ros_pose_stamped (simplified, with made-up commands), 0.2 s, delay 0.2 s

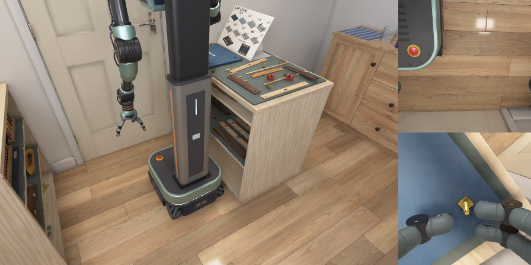R 516 -334 859, -2 5 -100, 61 79 3, 18, tips 0 -18 130, 12 17 131, -12 17 131. L 81 285 608, 0 6 -100, 3 100 6, 126, tips 0 75 145, 12 -74 147, -12 -74 147. Base. Camera -1067 512 1480, 67 -40 -62, -51 -86 0
right_pose: {position: {x: 0.5160, y: -0.3343, z: 0.8591}, orientation: {x: -0.324, y: -0.946, z: -0.022, w: 0.017}}
right_gripper: {position: 0.0179}
right_thumb: {thumb_x: 0.0000, thumb_y: -0.0182, thumb_z: 0.1296}
right_index: {index_x: 0.0115, index_y: 0.0168, index_z: 0.1307}
right_middle: {middle_x: -0.0115, middle_y: 0.0169, middle_z: 0.1307}
left_pose: {position: {x: 0.0808, y: 0.2847, z: 0.6084}, orientation: {x: -0.013, y: -0.999, z: -0.030, w: 0.003}}
left_gripper: {position: 0.1261}
left_thumb: {thumb_x: 0.0000, thumb_y: 0.0751, thumb_z: 0.1454}
left_index: {index_x: 0.0115, index_y: -0.0741, index_z: 0.1465}
left_middle: {middle_x: -0.0115, middle_y: -0.0741, middle_z: 0.1465}
base: {forward: 0.0000, left: 0.0000, turn_left: 0.000}

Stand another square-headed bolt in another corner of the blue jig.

right_pose: {position: {x: 0.5158, y: -0.3344, z: 0.8669}, orientation: {x: -0.324, y: -0.946, z: -0.022, w: 0.018}}
right_gripper: {position: 0.0178}
right_thumb: {thumb_x: 0.0000, thumb_y: -0.0184, thumb_z: 0.1295}
right_index: {index_x: 0.0115, index_y: 0.0162, index_z: 0.1306}
right_middle: {middle_x: -0.0115, middle_y: 0.0170, middle_z: 0.1306}
left_pose: {position: {x: 0.0809, y: 0.2848, z: 0.6083}, orientation: {x: -0.013, y: -0.999, z: -0.030, w: 0.003}}
base: {forward: -0.0001, left: 0.0001, turn_left: 0.000}
